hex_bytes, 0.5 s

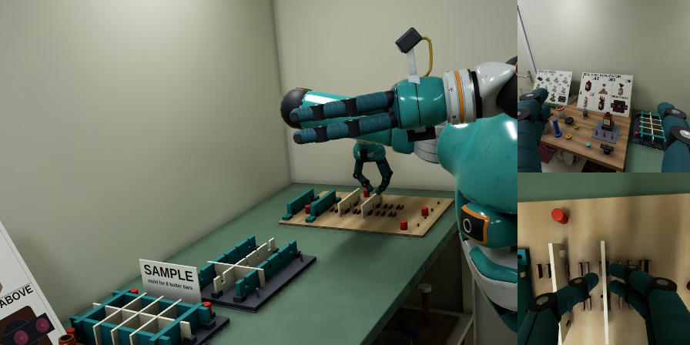R 266 526 1705, 10 98 18, 86 0 -51, 11, tips 0 -15 145, 12 13 146, -12 13 146. L 51 134 734, -98 7 21, 21 8 97, 126, tips 0 75 145, 12 -74 147, -12 -74 147. Base. Camera 1394, -3 25 97, 99 11 0

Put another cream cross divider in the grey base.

7D88018D4800800800E9A800800800800800800800800800800800800800800800000800800800800800800800800800800800800
